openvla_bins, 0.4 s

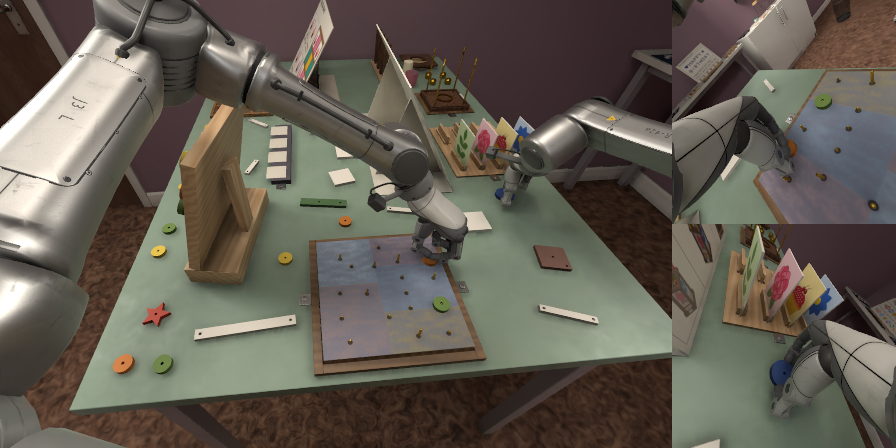R 413 -72 782, 0 69 72, 46 -64 61, 23, tips 15 22 122, 18 76 123, 7 47 76, -11 44 68. L 184 64 617, 0 69 72, -91 -30 29, 0, tips 19 -43 119, 20 -56 120, 7 -47 74, -11 -44 65. Base. Head 12 46. Camera 515, 0 -70 -72

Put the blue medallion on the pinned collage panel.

115 113 100 128 128 128 21 128 128 128 128 127 128 128 128 126 128 129 126 119 97 106 128 122 121 0 128 128 128 128 128 128 128 128 126 128 128 127 128 128 128 128 128
